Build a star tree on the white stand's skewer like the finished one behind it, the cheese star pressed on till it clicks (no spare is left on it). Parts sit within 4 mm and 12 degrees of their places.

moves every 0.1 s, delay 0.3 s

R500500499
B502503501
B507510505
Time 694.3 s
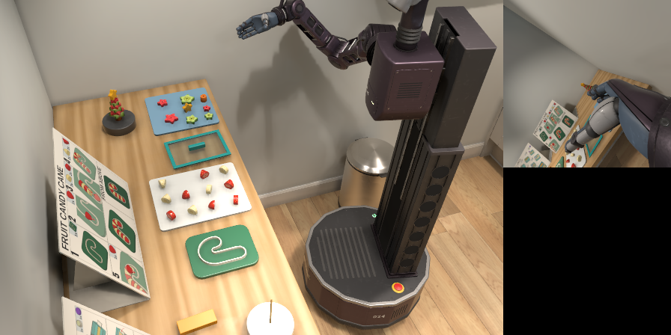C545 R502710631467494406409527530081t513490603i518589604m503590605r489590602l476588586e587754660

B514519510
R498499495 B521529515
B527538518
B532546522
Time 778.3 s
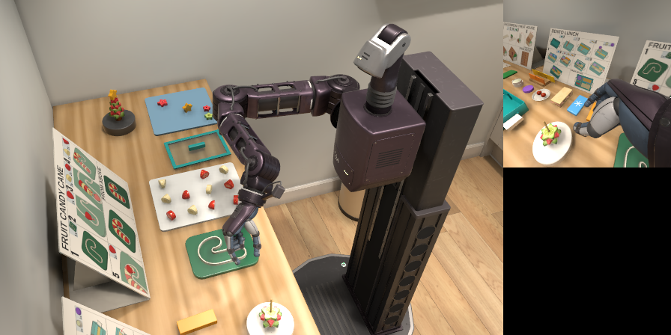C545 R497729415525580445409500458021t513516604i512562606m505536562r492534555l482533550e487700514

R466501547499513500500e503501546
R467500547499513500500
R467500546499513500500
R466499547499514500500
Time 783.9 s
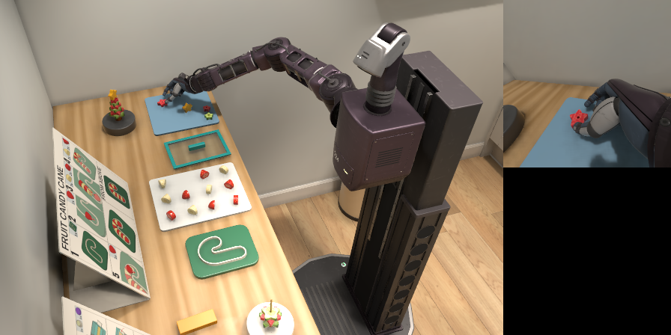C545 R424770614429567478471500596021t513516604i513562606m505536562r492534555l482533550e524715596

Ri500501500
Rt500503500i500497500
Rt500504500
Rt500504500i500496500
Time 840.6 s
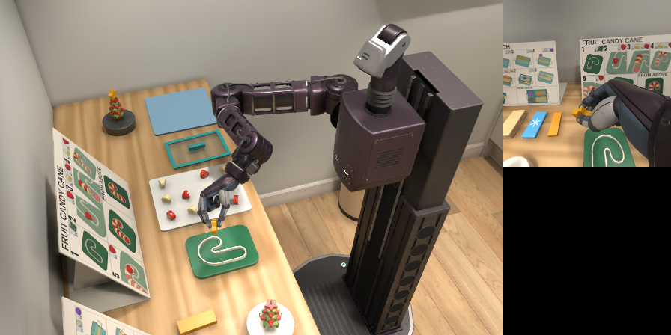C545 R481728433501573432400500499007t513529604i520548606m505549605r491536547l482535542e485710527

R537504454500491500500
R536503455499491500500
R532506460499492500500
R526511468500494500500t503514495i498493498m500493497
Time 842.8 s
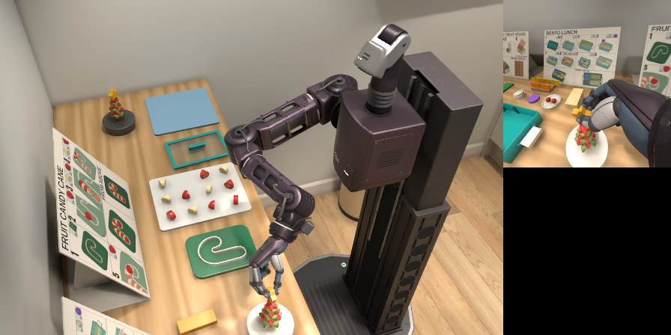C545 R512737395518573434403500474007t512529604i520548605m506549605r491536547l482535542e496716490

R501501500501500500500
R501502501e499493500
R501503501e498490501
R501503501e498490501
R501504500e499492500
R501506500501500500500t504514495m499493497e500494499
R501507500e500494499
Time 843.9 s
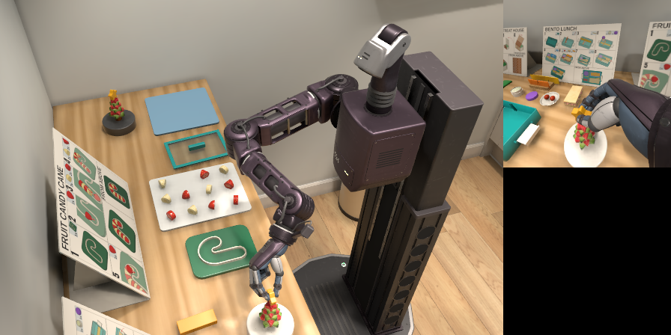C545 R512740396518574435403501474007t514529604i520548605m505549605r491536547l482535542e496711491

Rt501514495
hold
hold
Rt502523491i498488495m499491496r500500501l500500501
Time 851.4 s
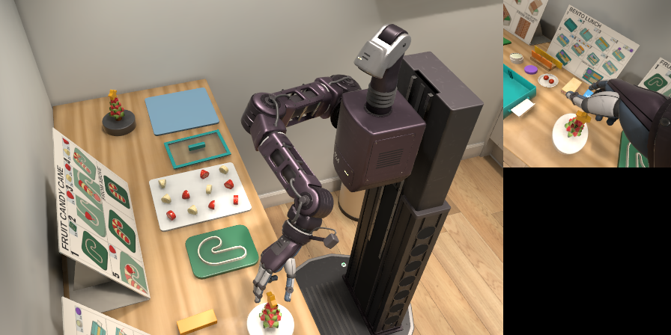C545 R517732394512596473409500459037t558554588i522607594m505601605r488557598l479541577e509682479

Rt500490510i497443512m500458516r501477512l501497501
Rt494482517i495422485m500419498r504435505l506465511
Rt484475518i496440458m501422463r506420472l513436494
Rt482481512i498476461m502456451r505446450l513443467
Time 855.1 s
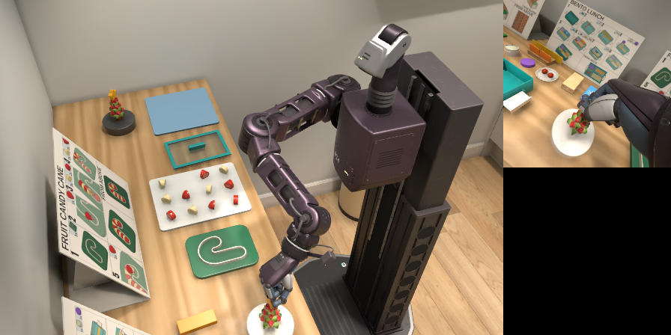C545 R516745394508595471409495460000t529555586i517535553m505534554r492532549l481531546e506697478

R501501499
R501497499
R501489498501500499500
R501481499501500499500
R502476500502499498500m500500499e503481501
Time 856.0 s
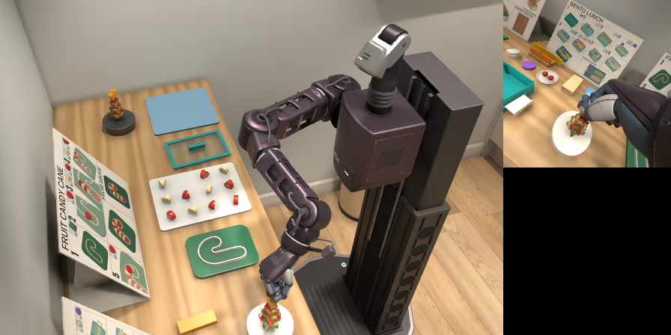C545 R516739394510596472409498459000t529555586i517535553m504534555r492532549l481531546e506693478

hold
hold
hold
Ri500500501
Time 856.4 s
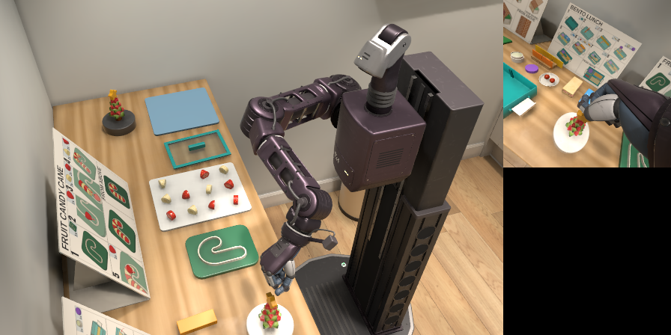C545 R517732394513596474409501459000t529555586i517535553m505534554r492532549l481531546e508685478

Rt499494506i499495513m500499505
Rt497477517i500503537m499503526r500500501l500500501
Rt490452520i503531550m500522545r500501503l501500501
Rt486447511i505558536m501550542r500502505l501501503
Rt488462502i502549513r500502505l501501503
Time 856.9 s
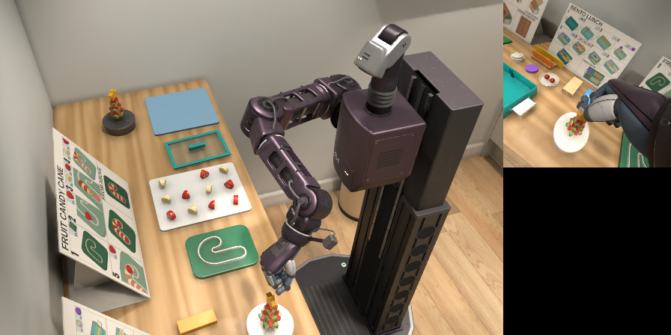C545 R517732394513596474409501459000t529550589i517531561m505533558r492532549l481531546e508685478

Rt492478496i500526498m500528505r500501503
Ri499508498m500515500l500501502
Rm500509500
Rm500506500
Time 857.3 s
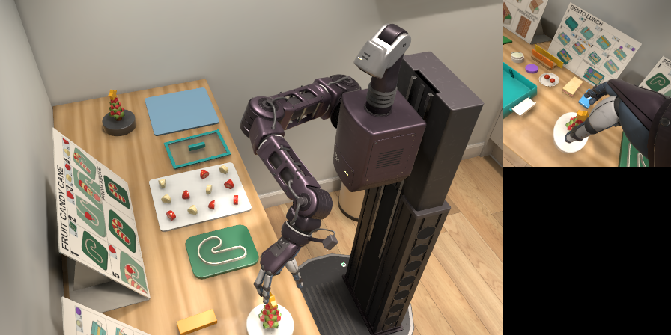C545 R517732394513596474409501459072t516496605i520584606m505578605r492533555l482532549e508685478

hold
R500500500t500513501i500493501m500492500
R499501501497500499500t500517501i500488501m500488500
R496502502494500497500i500488501m500489500
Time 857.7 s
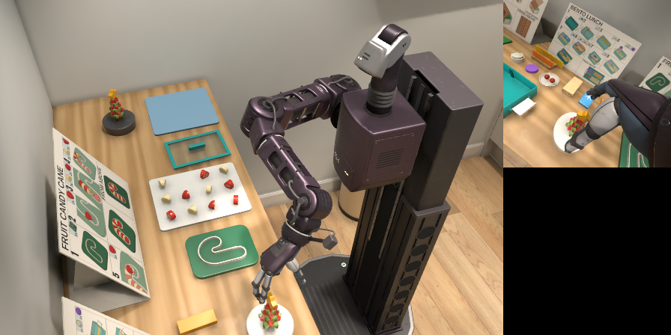C545 R517732394513596474409501459081t513490603i520589604m505589605r492533555l482533550e508685478

R493503504489500495500t500512500i500489500m500488500
R491504504485500494500t500514500i500490500m500488500
R490505505483499493500t500515500i500491499m500488500
R490507504483499492500i500490500m500488500e478528524
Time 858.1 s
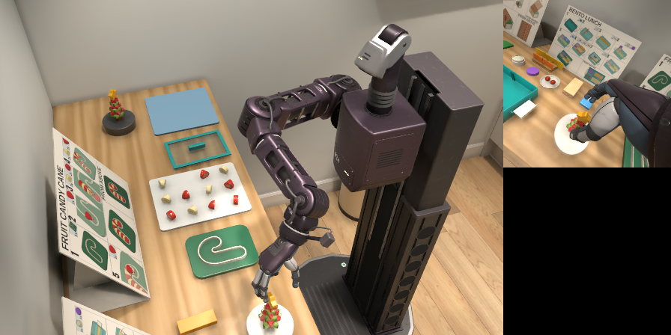C545 R516733394516594469409501459058t513506604i520576606m505577605r492533555l482533550e506686480

R491510504485500493500t500503500i500489500m500492500e481535522
R494514502487500494500t500502500i500495500m500494500e487534516
R497516501492500496500t500499500m500499500e493527509
R500516499t500504499i500498499m500497499r500500499l500500499
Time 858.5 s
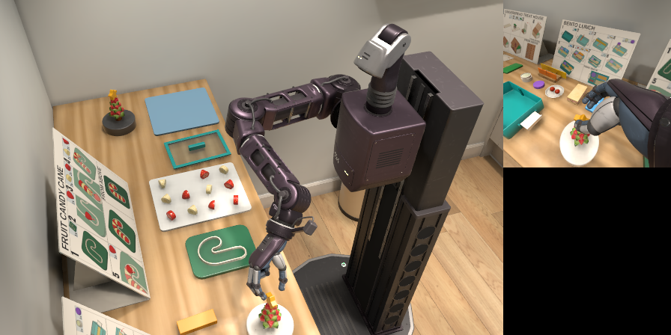C545 R513735395525582449409501458029t513521604i520563606m505562606r492533555l482533550e497694489

R501513499499500500500t500500499i500499500m500499500r500500501
R502510499t500503499i500498499m500497499r500500499l500500499e501514499
R501505500t500502500i500498500r500500498l500500498
R501502500i500499500
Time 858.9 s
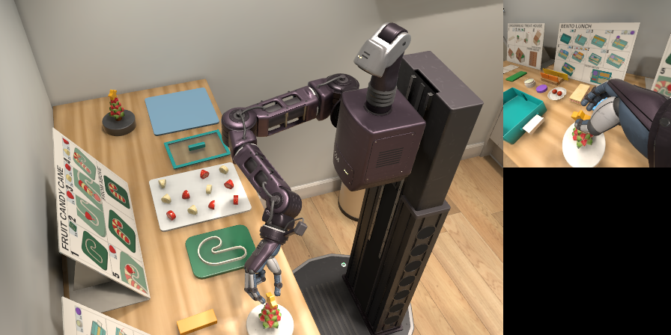C545 R511741395528576441409501458023t513522604i520558605m505557605r492533555l482533550e494705494

Rr500500498l501500498
Rt500498501m500501501r500500502l501500502
Rt500502500i500499500m500499500r500500502l500500501
Rt500499500i500501500m500501500r500500502l500500502
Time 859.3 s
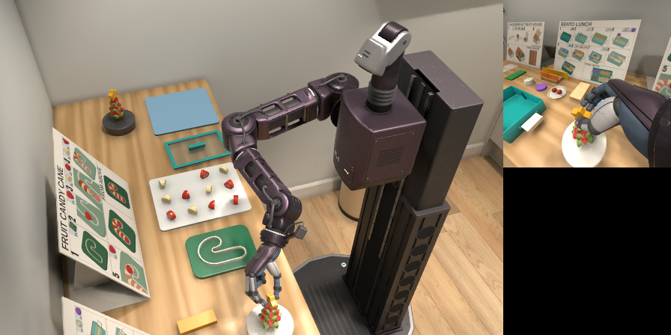C545 R511743395528575441409501458019t513524604i520557605m505555604r492533553l482533548e494708494

Rt500504499i500499500m500498500r500501500l500501500
Rt500503500i500496500m500496500r500500501l500500501
hold
Rt500497500i500496500m500496500
Rt500497500i500496500m500496500
Ri500496500m500496500
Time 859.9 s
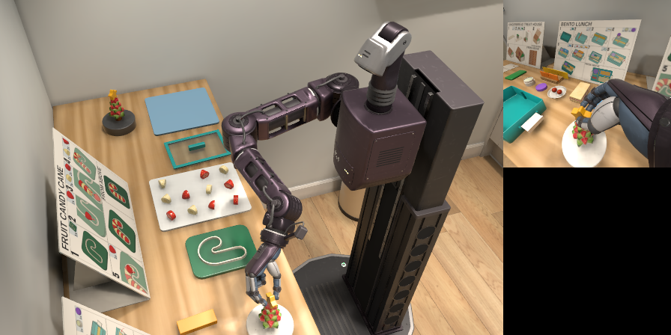C545 R511743395528575441409501458015t513526604i520554605m505553605r492534555l482533550e494708493

Ri500496500m500496500
Ri500496500m500496500
Ri500496500m500501500
hold
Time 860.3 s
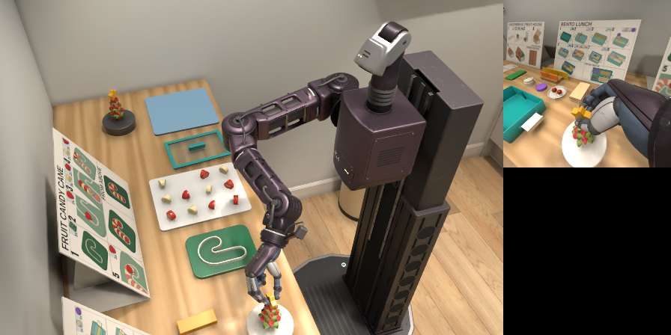C545 R511743395528575441409501458013t513524604i520549605m505549605r492533556l482533550e494708493

Rt500504499i500499499m500497499r500501499l500500499
Rr500500498l500500498
Rr500500497
Rl501500498
Rr500500498
Ri499498500r500501498l500501498
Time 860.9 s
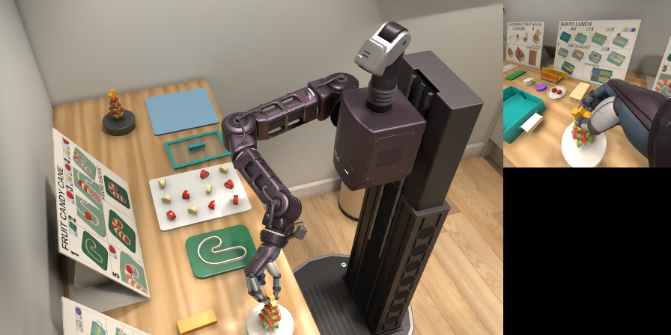C545 R511743395528575441409501458009t513525604i520547605m505547605r492534555l482533549e494708493

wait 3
Rt500503500i500498499
R502499500t500504500m500497499r499500499
R501498500m500497498l500500499
R501496500
R501496500r500501499
R502496500t501505499i500496499m499495499
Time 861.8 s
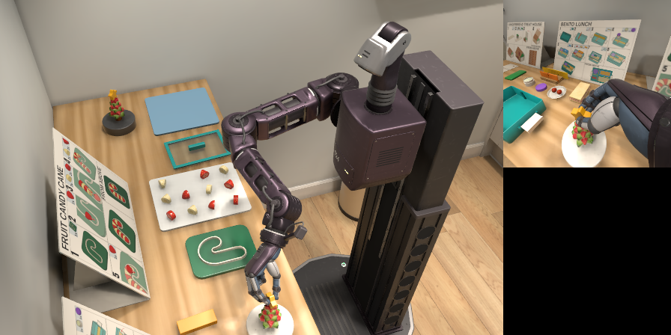C545 R511743395528575441409501458009t513526604i520547605m505547605r492534551l482534546e494708493

R502496500
hold
hold
hold
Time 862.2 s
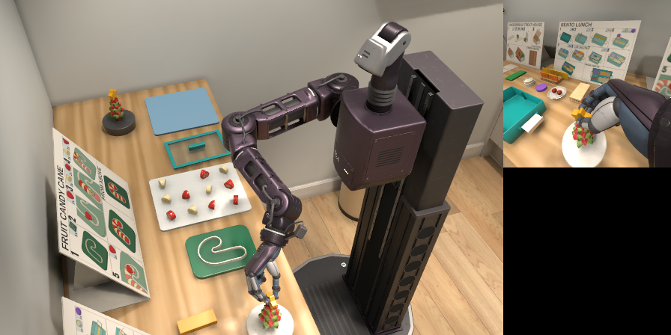C545 R511742395528575441409501458008t512526604i520547605m505547605r491535550l482534545e494708493

R501498501t501503499i500499500m500498499
Rt500501500i500501500m501500500
Rt500498500i500502500m500502500
Rt500496500i500504500m500504500
Rt500490500i500512500m500513499r500500501l500500501
Rt501493500i500512500m500513499r500500502l500499503
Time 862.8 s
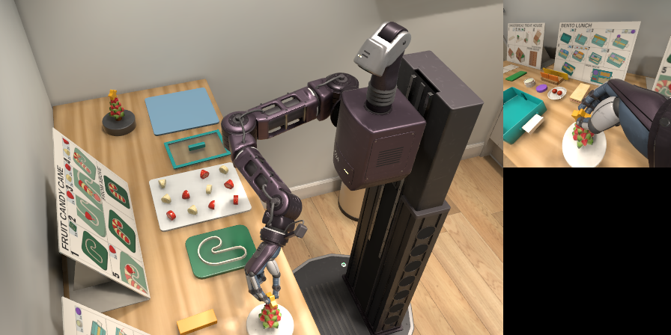C545 R511741395528575441409501458010t512525605i521547605m505547606r491535549l482534545e494708493

Rt501497500m500509499r500500503
Rm500503500r500500502l501499503
Rr500500502
Ri499500500
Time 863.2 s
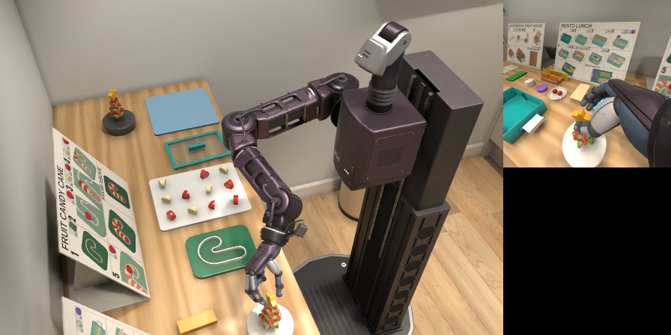C545 R511741395528575441409501458029t512517605i521559605m505560605r491535551l481533547e494707493

R501497500r500500501l500500501
R501493500r500500501
R501485500
R501477501r500499501
R498471506t500490500i500510500m500509500
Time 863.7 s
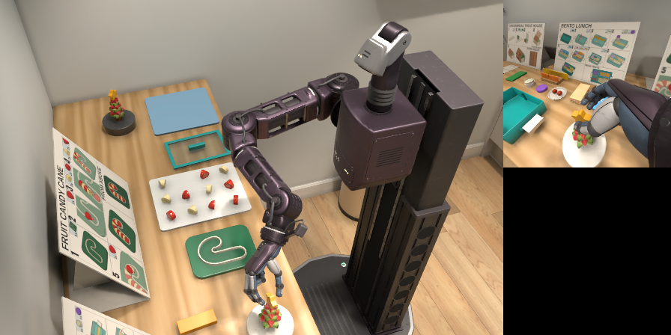C545 R511741395528575441409501458031t512518605i520561605m505561605r492535554l482532550e494707494

R495470513499500500500e494482513
R490474523498500499500r500499501e489483526
R486481532497500498500m500503500
R484486536497500498500
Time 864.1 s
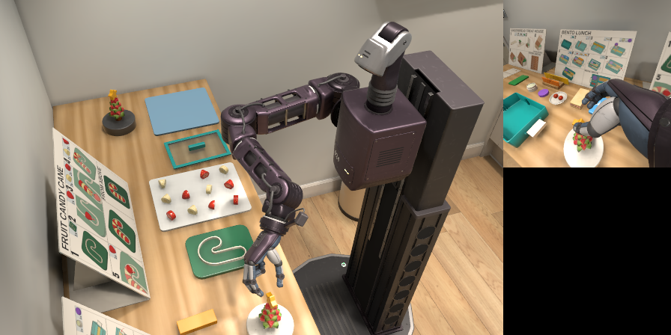C545 R511731396528575441409501458040t512513605i520566606m505566606r492534555l482532550e493703494

R485490533497500499500
R488493526498500499500
R493495517499500499500
R497497509
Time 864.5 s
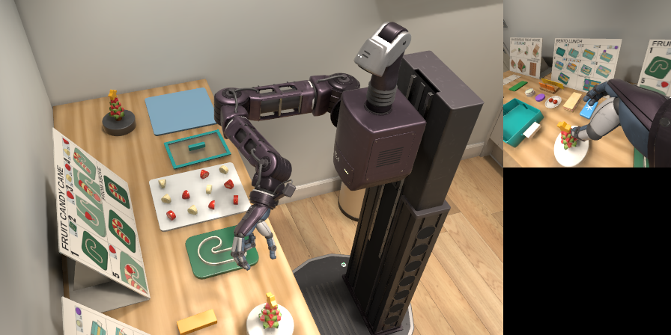C545 R505724409529572438409501458050t512508605i520570605m505571605r492533556l482532550e489698507

hold
hold
hold
hold
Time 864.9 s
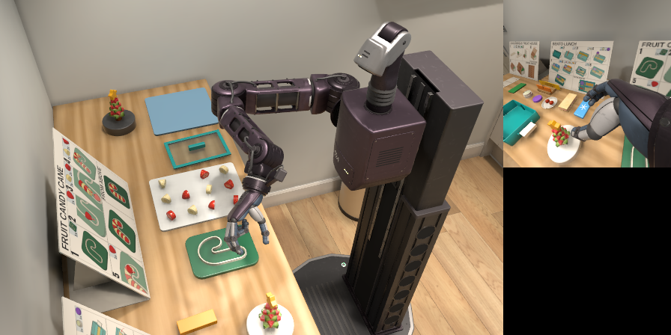C545 R502722415530571436409501458050t512508605i520570605m505571606r492533556l482532550e486699516

hold
R501500499
R501500499499500500500
hold
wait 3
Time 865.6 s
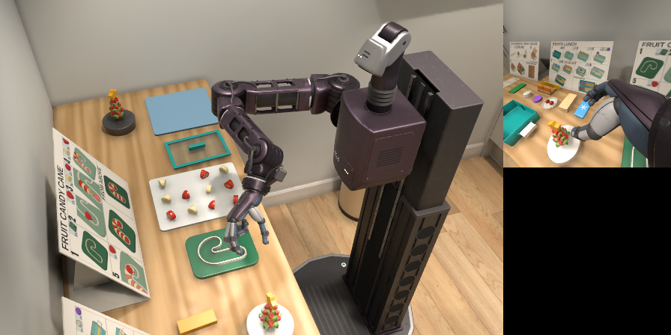C545 R502722415530570436409501458050t512508605i520570605m505571606r492533556l482532550e486699516

hold
hold
hold
hold
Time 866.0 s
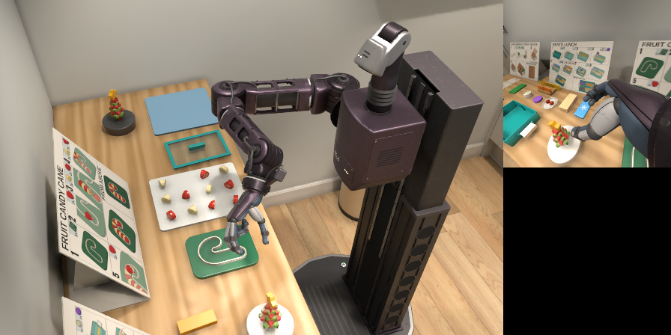C545 R502722415530570436409501458050t512508605i520570605m505571606r492533556l482532550e486699516

hold
hold
hold
hold
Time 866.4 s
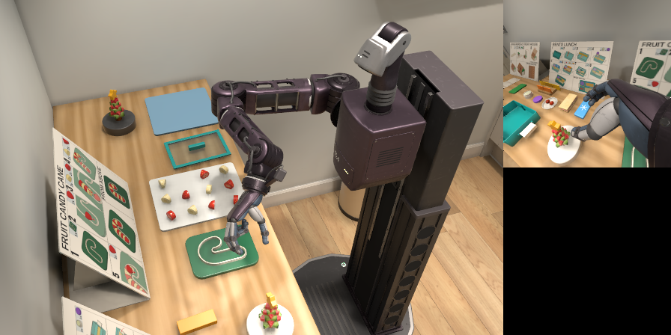C545 R502722415530570436409501458050t512508605i520570605m505571606r492533556l482532550e486699516

done
